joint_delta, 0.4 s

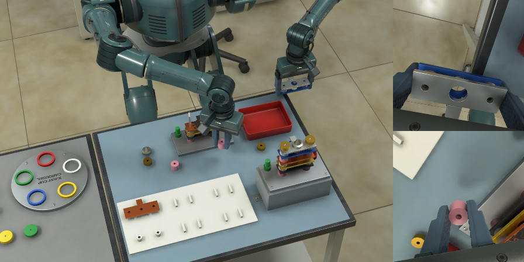R joints 106 3 -110 66 -67 79 -83, 520 19 66, 0 0 -100, -62 -79 0, 22. L joints 120 77 -125 130 91 -81 51, 333 310 25, 0 0 -100, 1 -100 0, 93. Torso joints 270. Base. Camera 1688 -330 1454, -66 16 -74, 27 96 -3

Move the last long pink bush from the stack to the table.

R446477473450475459547495 L500500500500501499500490 B500500500
